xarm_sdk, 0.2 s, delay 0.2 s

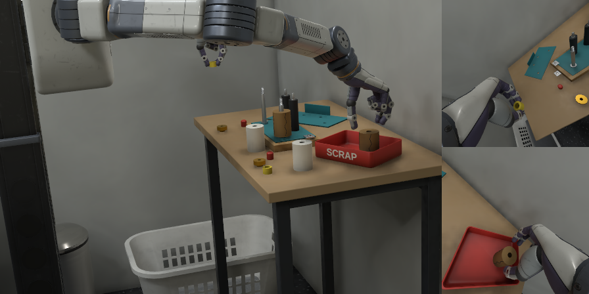R 694 -252 94, 0 1 -100, 99 17 1, 56, tips 15 11 125, 24 82 126, 6 82 125, -10 40 62, -22 39 56. L 459 323 178, -1 0 -100, -100 -1 1, 14, tips 15 -31 124, 24 -61 125, 6 -60 125, -10 -43 56, -22 -41 51. Base. Camera -4 -1795 540, 21 94 -28, 97 -24 -8
right.set_servo_cartesian([694.4, -251.9, 93.6, 179.7, -0.2, 99.5])
right.set_gripper_position(500)
right.move_thumb(15.2, 10.7, 124.7)
right.move_index(24.2, 82.4, 125.7)
right.move_middle(6.0, 82.0, 125.4)
right.move_ring(-10.2, 40.1, 61.9)
right.move_little(-21.7, 39.1, 55.8)
left.set_servo_cartesian([458.8, 322.8, 178.3, 179.7, 0.2, -89.6])
left.set_gripper_position(125)
left.move_thumb(14.9, -31.1, 124.4)
left.move_index(23.9, -60.9, 125.3)
left.move_middle(6.2, -59.6, 125.2)
left.move_ring(-10.1, -43.1, 56.0)
left.move_little(-21.7, -41.3, 51.1)
base.move(0.0, 0.0, 0.0)

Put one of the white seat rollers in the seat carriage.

right.set_servo_cartesian([646.3, -209.3, 124.1, 179.9, -0.3, 84.8])
right.set_gripper_position(491)
right.move_thumb(15.0, 10.9, 124.7)
right.move_index(24.2, 81.9, 125.7)
right.move_middle(6.0, 81.7, 125.4)
right.move_ring(-10.1, 40.1, 65.1)
right.move_little(-20.5, 38.5, 59.3)
left.set_servo_cartesian([458.8, 322.8, 178.4, 179.7, 0.2, -89.6])
left.set_gripper_position(0)
left.move_thumb(15.9, -39.7, 122.0)
left.move_index(22.9, -55.3, 123.5)
left.move_middle(6.4, -55.2, 123.1)
left.move_ring(-10.2, -43.4, 55.8)
left.move_little(-21.0, -40.5, 51.8)
base.move(-0.1, 0.0, 0.0)
